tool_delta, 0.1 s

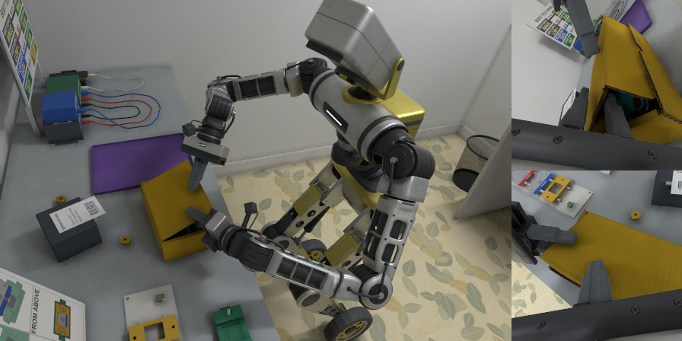R -116 678 709, -28 76 -59, -90 0 43, 0. L -106 709 634, -73 18 66, 34 93 12, 24. Base. Camera 817, 4 66 75, 100 -7 0

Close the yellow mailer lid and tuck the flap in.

R499500501500500500501 L487503477500500499503 B500500500
